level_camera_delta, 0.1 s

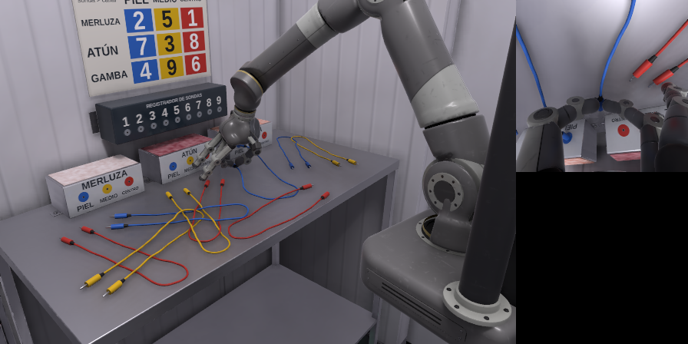R -82 444 1122, -22 93 29, -88 -6 -47, 4, tips 0 -16 159, 30 106 170, 0 11 160, -30 106 172. Base. Camera 475, -1 39 92, 100 2 0

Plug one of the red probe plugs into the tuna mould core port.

R524483491500509499496t500517489i500492505m500477484r500498501 B500500500
